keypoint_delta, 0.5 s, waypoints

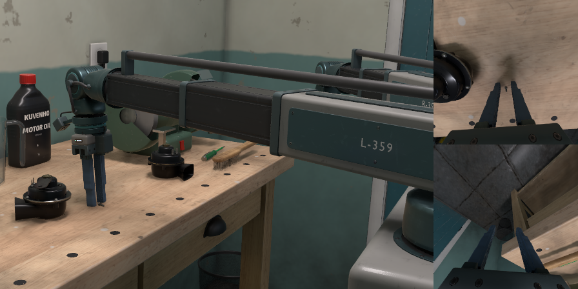R 279 383 1648, -7 95 31, -97 1 -24, 46. L -232 394 1217, 8 100 -4, 43 0 90, 23. Camera 1289, 1 22 98, 100 -4 0

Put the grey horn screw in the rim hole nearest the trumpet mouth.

R499500500 L500500500497500494504500507
